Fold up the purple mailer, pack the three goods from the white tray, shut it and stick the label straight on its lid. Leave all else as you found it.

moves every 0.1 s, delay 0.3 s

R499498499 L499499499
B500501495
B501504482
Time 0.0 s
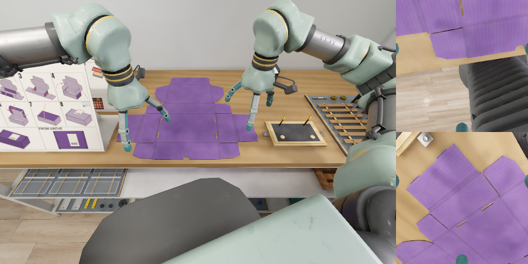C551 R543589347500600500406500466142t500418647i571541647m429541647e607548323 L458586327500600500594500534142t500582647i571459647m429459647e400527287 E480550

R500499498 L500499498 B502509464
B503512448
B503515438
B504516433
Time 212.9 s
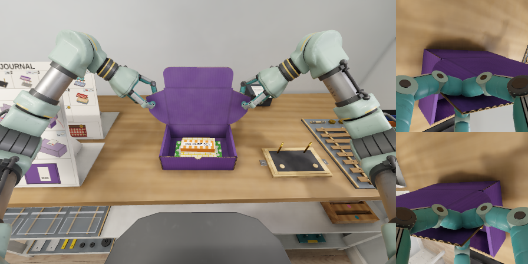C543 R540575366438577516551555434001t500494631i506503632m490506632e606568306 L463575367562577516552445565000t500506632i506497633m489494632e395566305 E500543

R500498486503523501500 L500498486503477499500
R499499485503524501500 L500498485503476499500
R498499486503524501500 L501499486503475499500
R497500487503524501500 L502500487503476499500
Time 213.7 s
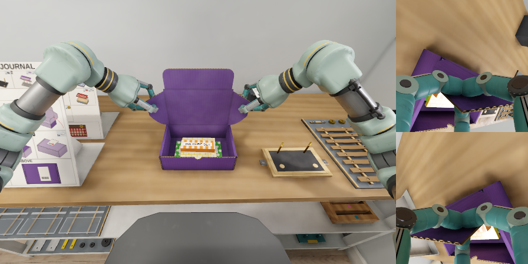C543 R539575361450574544520560422001t500494631i506503632m490507633e614571300 L463575361550575543522440577001t500506632i506498633m489494632e387568299 E500543

R494500489503523502500 L506500489502478499500
R494501489503522502500 L506500489502478498500
R493500489503522502500 L507500490503478498500
R493500490503521502500 L508500490503478498500
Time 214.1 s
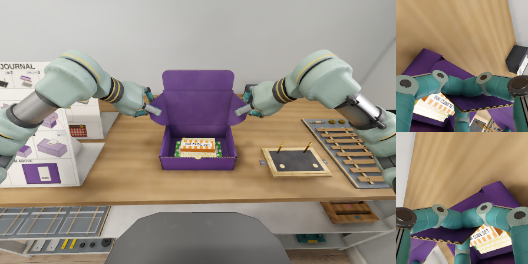C543 R537576357465571560494563422001t500494631i506503632m490507633e615568299 L465576358536572560495437578001t500506632i506498633m490494632e386565299 E500543

R491500491502521503500e482486516 L508500490503479498500
R491501491502520503500e479486517 L509501491502480497500
R491501492503520503500t500512490 L509501492503480497500
R491501492503519502500 L510501493503481497500
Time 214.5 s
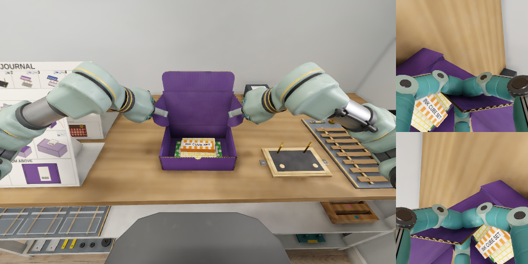C543 R535576354480568570473565429001t500494631i506503632m490507633e611563304 L467576355520569570474435571000t500506632i506498633m490494632e391560303 E500543

R490501494503519503500 L510501493503481497500
R490501494502518503500 L510501494502482497500
R489501495502517503500 L510501495502483497500
R490501496503516503500 L510501496502484497500
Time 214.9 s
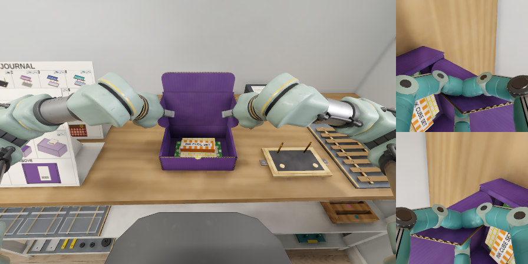C543 R533577352495565576456566440000t500494631i506503632m490506633e603555310 L470577353505565576456434560000t500506632i506498633m490494632e398553309 E500543

R489500497503515503500 L510500497503485497500
R490500497503514503500 L510500497503486497500
R493500498502510502500 L507500498502490498500e520488507
hold
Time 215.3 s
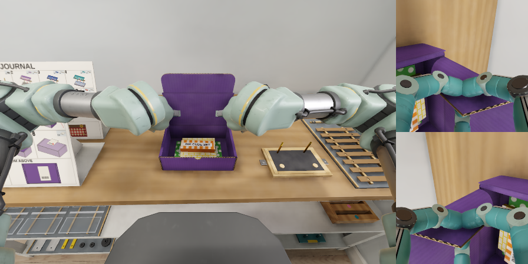C543 R529577351508563578442566452000t500494631i506503631m490506633e594544314 L473577352492563577443434548000t500506632i505497632m490494632e408543313 E500543

hold
hold
Rt500509493i487493488m515491488 Lt500489492i485508487m515508488
Rt500503498i495497497m505497497 Lt500496497i494503496m506503496
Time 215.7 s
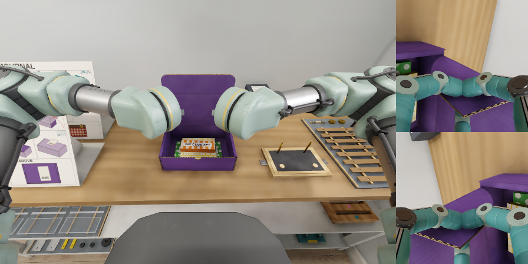C543 R528577351514561578437566459000t500494631i505503631m490506633e589539315 L474577351486561578438434541000t500506632i505497632m490495633e413539315 E500543

Rt500499500i501500500m499500500 Lt500501500i501500500m499500500
Rt500498500i502501500m498501500 Lt500502500i502499500m498499500
Rt500497500i503502500m497502500 Lt500503500i503498500m497498500
Rt500496499i503502499m497503499 L501499498t500504499i503498499m497497500
Rt500487502i510507500m492505500 Lt500513500i511493499m491494500
Rt500486502i511508500m495503500 Lt500514501i512492499m494496500
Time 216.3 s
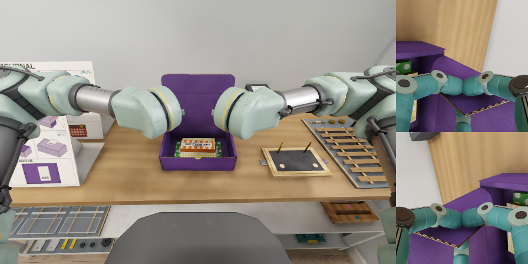C543 R528578351514561578437566459003t500492632i507503632m488506633e589539315 L474577351486562578438434542003t500508633i507497633m488495633e413539315 E500543

Rt500490500i511508500 Lt500509500i511492499m497498500
Rt500498499i507506500 Lt500502500i507494500
Rt500502499i502502501 Lt500498499i501498500
Rt500503500i498499501 Lt500497499i498501501
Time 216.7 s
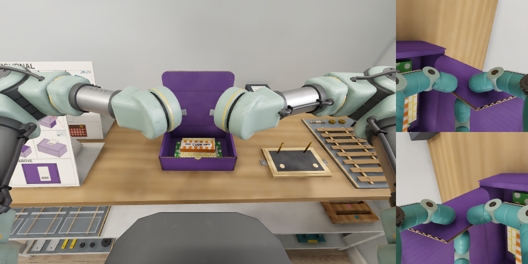C543 R528578351514562578437566459023t500480633i516508632m482510632e589539315 L474578351487562578438434542023t500520633i516492632m482490633e413538315 E500543

Ri496497501 Li496502501
Rt500503499 Lt500497499
hold
Li499501500
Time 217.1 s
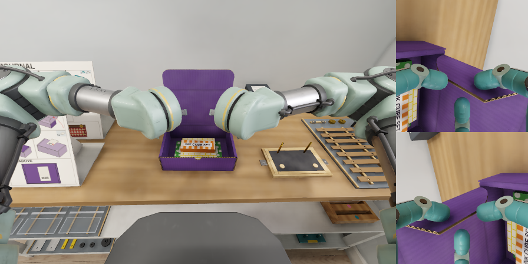C543 R528578351514562578437566459029t500478633i521513633m482510633e589539315 L474578351487562578438434542030t500523633i521487632m482490633e413539315 E500543

Ri499499499
R499497497 L500497496500500499500t500503500i504498500m496497500
R498489488 L501486483499499495500t500513502i513493502m489493503
R496480477499499499500 L501474470497498490500t500519508i519489512m482490512
R494470473496496497500e494466494 L497471468494495479500t500534512i521488513m480488513
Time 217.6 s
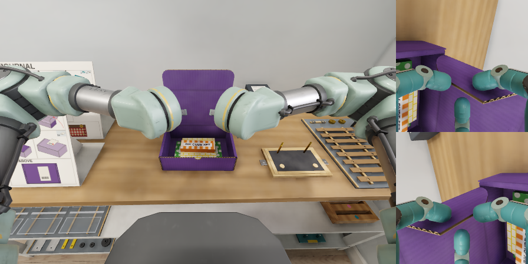C543 R528578351514562578437566459026t500479633i518511633m482510633e589539315 L474577351487562577437434542028t500522633i519489633m481489633e413538315 E500543

R492466475491493495500e496471493 L490478475491493470500t500534508i521488509m478487509
R491465485487489492500e500484495 L484487487488491464500t500518504
R491467494484486490500t500499500e501490496 L482492494487491463500t500501502
R493469500483484490500 L482493497485490464500
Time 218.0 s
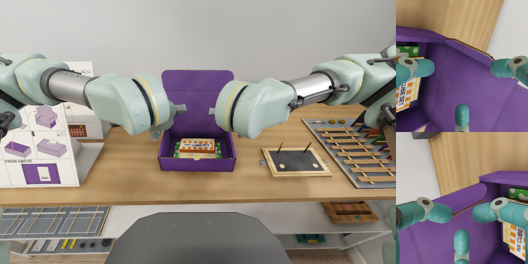C543 R527571344513563576440566455025t500480632i518510632m482510633e587530314 L474570342495567574426447542077t500550644i540477645m462478645e410530312 E500543

R494469501482484490500 L483493496484490464500t500497500
R494469499483483491500 L483492496483490465500
R494468499483482492500e495487497 L483493495482490465500e464535469
R494468500484481493500e495486496 L483493496480490466500
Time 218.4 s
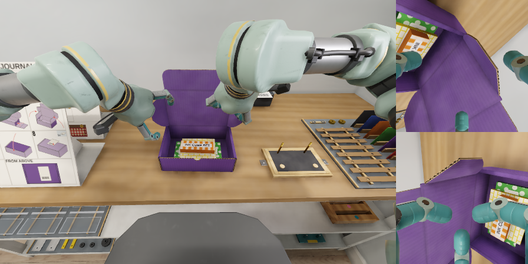C543 R524559342509578562459560431025t500479632i518510632m482510633e587523311 L468568339522576561406499535099t500558647i550471646m450471646e389543301 E500543

R494469502484481494500e493483495 L484495496478490467500
R492471507485481495500e488485497 L484495497477490468500
R490474514486482496500e483486499 L484494497476491469500
R488481525491487498500e477494505 L484494497475491470500
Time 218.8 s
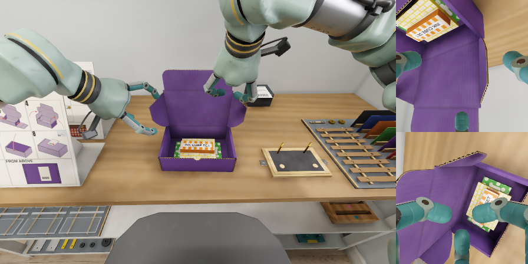C543 R521548342504589546482546413025t500479632i518510632m482510633e585517310 L463566338548574547413545518099t500558646i550471646m450471646e377554289 E500543

R487490532495493499500e474504510 L484495496474492470500
R487496537 L484495496473493471500
R489499536 L485495496474494473500
R493499524 L490496497481496482500
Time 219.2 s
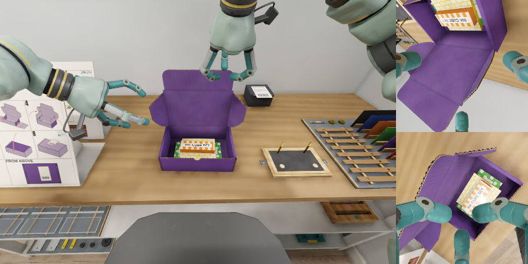C543 R517541347500594535499535406025t500479632i518510632m482510633e580513310 L458564337567566534432573493099t500558646i550471646m450471646e371559281 E500543

R498499511 L496497498
L501498498498500498500
hold
hold
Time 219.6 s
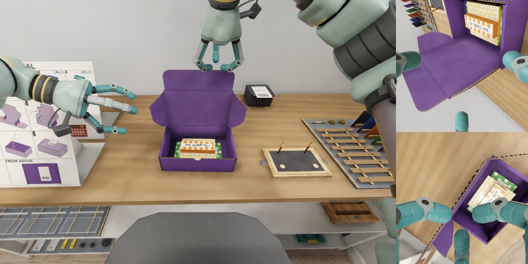C543 R513541359500594533500533406025t500479632i518510632m482510633e572516313 L454563335583551522457584466099t500558646i550471646m450471646e367563272 E500543

R500505501
R499511503
R499516504
R500517504501501500500
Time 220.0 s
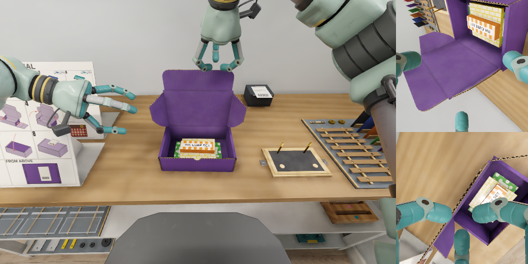C543 R513541359500594534500534406025t500479632i518510632m482510633e571517314 L454562335583551522458584466099t500558646i550471646m450471646e366564272 E500543

R500517504
R501516504
R501511502500501500500
hold
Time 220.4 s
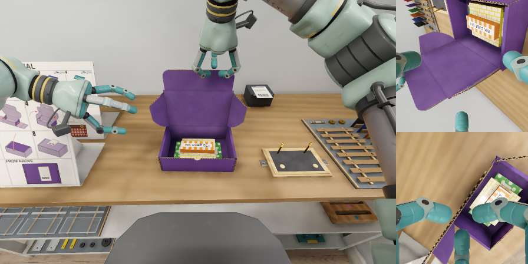C543 R513547361500594534499534406025t500479632i518510632m482510633e571520315 L454563335583551522458584466099t500558646i550471646m450471646e366564272 E500543

R501500499
hold
hold
Rt500505500i496498500m504498500
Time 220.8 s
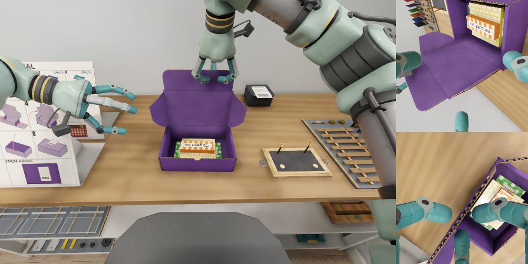C543 R512551362501594534498534406025t500479632i518510632m482510633e571524316 L454563335583551522458584466099t500558646i550471646m450471646e366564272 E500543

hold
Ri496498500m504498500
Rt500504500i496498500m504497500
Ri496498500m504497500
Rt500504500i496498500m504497500
Rt500504500i496497500m505498500
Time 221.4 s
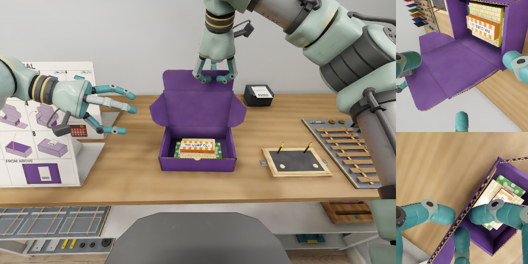C543 R512551362501594534498534406016t500484632i514508632m486508633e571524316 L454563335583551522458584466099t500558646i550471646m450471646e366564272 E500543

Rt500499500i496497500m505497500
Ri496497500m505497499
Ri495497499m505496499
R501499499i495497499m504497499
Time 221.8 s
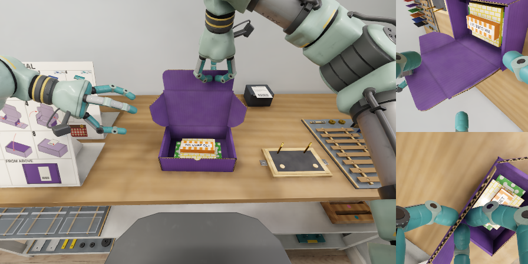C543 R512551362501594534498534406009t500487633i510506633m489506633e571524316 L454563335583551522458584466099t500558646i550471646m450471646e366564272 E500543

Rt500506496i494496494m507496494
Rt500512492i487493488m513492487
Rt500516489i482490482m518490481
Ri483490484m517490483
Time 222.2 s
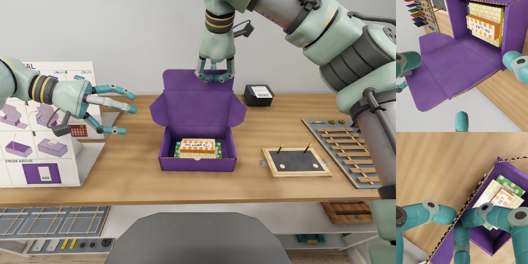C543 R512551362501594534498534406005t500484633i507504633m493504634e571524316 L454563335583551522458584466099t500558646i550471646m450471646e366564272 E500543

Rt500515490
hold
hold
hold
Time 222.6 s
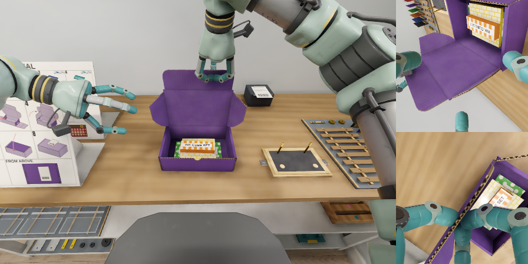C543 R512551362501594534498534406001t500487632i506504631m495504632e571524316 L454563335583551522458584466099t500558646i550471646m450471646e366564272 E500543

hold
R502498499
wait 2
R502499494511500500500
R501500489522500500500
R501501484530500500500e520517501
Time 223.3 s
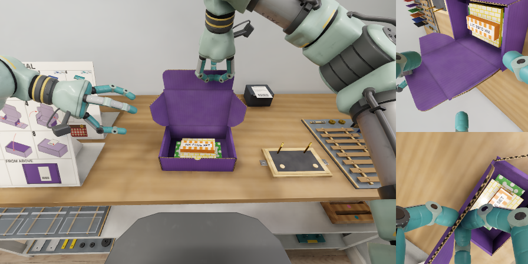C543 R513551362501594534498534406001t500488632i506504632m495504632e571524316 L454563335583551522458584466099t500558646i550471646m450471646e366564272 E500543

R501502481531500500500
R501504477530500500500
R500507473528499499500
R500510471525500499500
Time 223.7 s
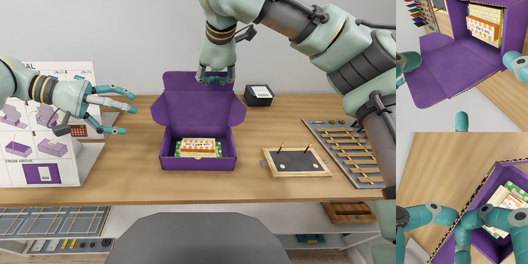C543 R513551359501582557498557418002t500487633i506504632m495504632e578528316 L454562335583551522458584466099t500558646i550471646m450471646e366564272 E500543

R499513470523500499500
R500516471521500500500
R499520473519500500500
R499525478518500500500
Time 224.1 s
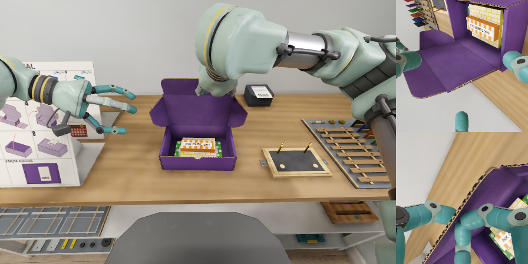C543 R513553352502562579499579438002t500486634i506504632m495504632e580527315 L454562335583551522458584466099t500558646i550471646m450471646e366564272 E500543

R499529482517500499500e460476498
R499532488518500499500m517490484e446474496
R500532494519500499500e432476494
R501532503519501499500e427488495
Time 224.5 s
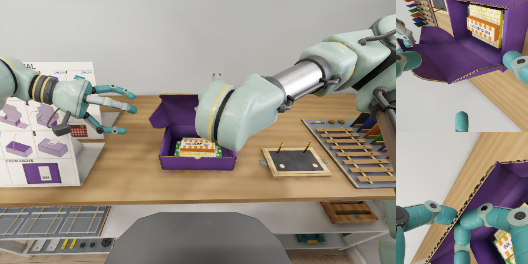C543 R512558344502540592499592460001t500487633i506503631m495503631e575519314 L454562336583551522458584466099t500558646i550471646m450471646e366564273 E500543

R501529510517501499500e432501497
R501521511511501500500e455508500
R501511506503500500500t500514492i484490484m516489483
R501498502492501500500t500511495i487491487m513490486
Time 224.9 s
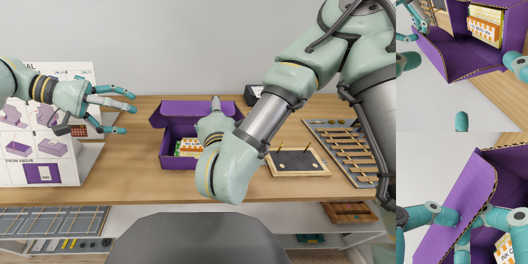C543 R512568341501516599500599484001t500487632i506504632m495504632e553510312 L453562336583551522458584466099t500558646i550471646m450471646e366564273 E500543

R502488501483501500500t500509497i490492490m510492490
R502480503477501500500t500506499i494494493m506494493
R503475507474501500500t500504500i497496496m503496496e581521505
R503472510473500500500
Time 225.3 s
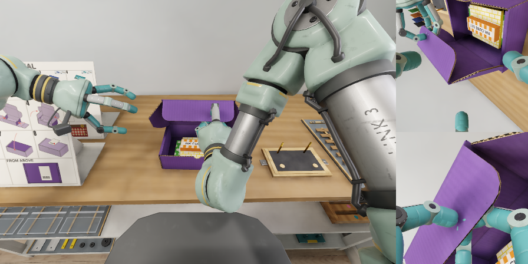C543 R512572344501508600500600492003t500486630i506505633m495505633e544511312 L454562336583551522458584466099t500558646i550471646m450471646e367564273 E500543

R503470513474500500500
R502475511479499501500
R501484507m505497496
Rt500504498i495497496m506497495
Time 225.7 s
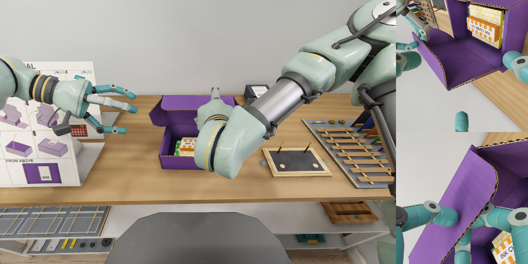C543 R512564346503536593499593464003t500486632i506504633m494504633e571516313 L454562336583551522458584466099t500558646i550471646m450471646e366564273 E500543

R501498500t500505498i494497496m506496495
Rt500505497i493496495m507496494
Rt500506497m508496494
Ri492496494m509495493
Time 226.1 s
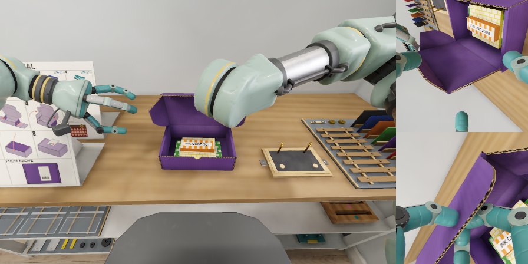C543 R512559348501552585499585448001t500488632i506503632m494503632e579517312 L454562335583551522458584466099t500558646i550471646m450471646e366564273 E500543

Rt500507496i491495493
R501500499m510494492
Ri490494492
Rt500508495m511494491
Ri489494491m512493490
Rt500509494i488493490
Rm513493489
Rt500510494
Rt500501500i496498499m504498498
R501499499t500478513i520512512m480512512 L501498499
Rt500460515i534520514m460523514
Rt500463512i541524512m462522511
Rt500475503i529517505m471516504
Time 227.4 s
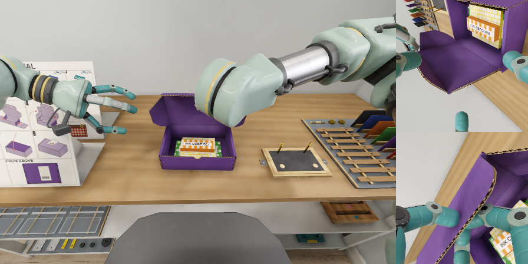C543 R512559349501552585499585448001t500488632i506503632m495503632e580517312 L454562335583551522458584466099t500558646i550471646m450471646e366564273 E500543

R501498498500500500500
Rm493504500
Rt500497499
R501498499 L501498499
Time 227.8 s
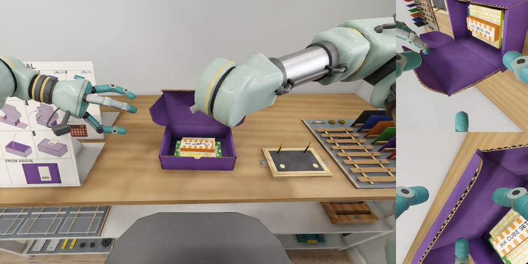C543 R512559349501553585499585447086t500448648i544526647m457525647e580517312 L454562335583551522458584466099t500558646i550471646m450471646e366564273 E500543

R501497497
R502489483499501503500 L502498502
R504480466498502507500 L503499505
R508478463495504517500 L504498507
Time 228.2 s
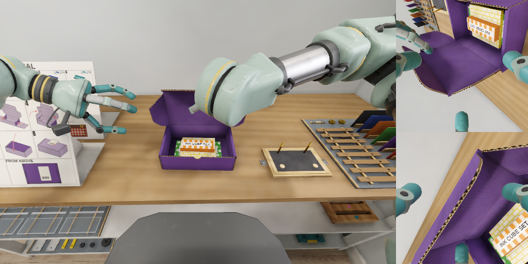C543 R512559348501553585499585447099t500442647i549529647m450529647e580516311 L454562335583551522458584466099t500558646i550471646m450471646e366564273 E500543

R514484471492507527500 L505497507
R518492483488510534500e545517491 L505497508
R520496491487511536500 L506497509
R519499494485512535500 L505497509
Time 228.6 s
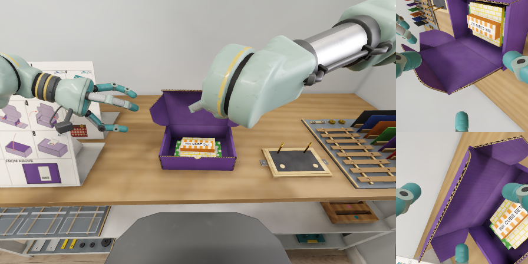C543 R514553339497556583487582445099t500442646i550529647m450529647e581508307 L454562337583551522458584466099t500558646i550471646m450471646e367564274 E500543

R518499495485512534500 L504496508500501500500
R518499495484512534500 L503496507
R518499495483513533500 L503497507
R519500496482513532500 L505497507
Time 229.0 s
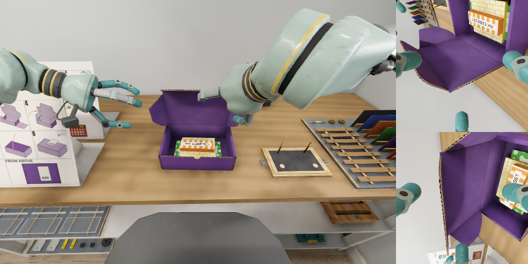C543 R519552335482564574447557437099t500442646i549529647m450529647e597515303 L456561341583551522457584466099t500558646i550471646m450471646e369564278 E500543

R518500496480513532500 L505497508
R518500496479513531500 L504497508
R518500496478513530500 L504497508
R518500496478513529500 L503497507
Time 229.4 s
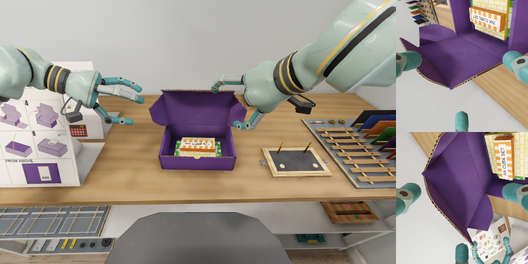C543 R526553333463569563420511441099t500442646i549529647m450529647e616528295 L457561344583551521457584467099t500558646i550471646m450471646e371564282 E500543

R518500496477513529500 L504496507
R518501496476513528500 L504496507
R518501496474513527500 L504496508
R518501496473512526500 L503497508
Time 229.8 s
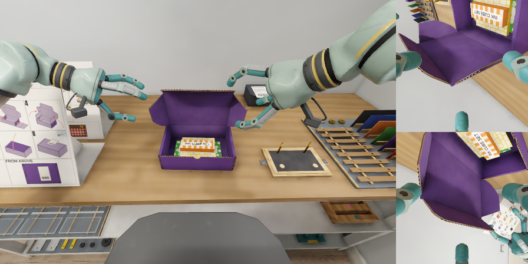C543 R532553332447568551416465459099t500442646i550529647m450529647e627537286 L458560347583551521457584467099t500558646i550471646m450471646e373564285 E500543

R517500496472512525500 L503497508
R517501498471511524500 L503497508
R517501501471511524500 L504497508
R518502509471510523500 L504497508
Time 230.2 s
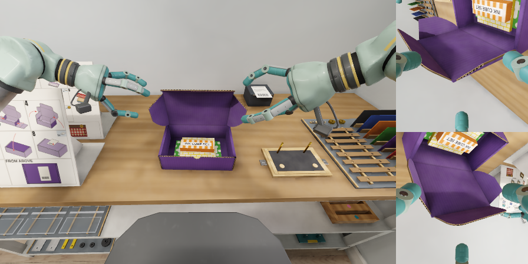C543 R537553331434564540427434485099t500442646i550529647m450529647e633543279 L459559350583551521457584467099t500558646i550471646m450471646e375563287 E500543

R518503520472509520500 L504497507500501500500
R514505536480505514500 L503497507
R507507549 L503497508
R493508555 L503497508
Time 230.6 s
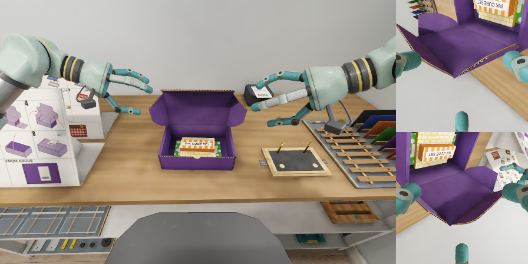C543 R543554332421555528449416522100t500442646i550529647m450529647e637548272 L460559354583551521457584467099t500558646i550471646m450471646e377563290 E500543

R481507553500501500500 L502497508
R480504536 L501497505
R488501517
hold
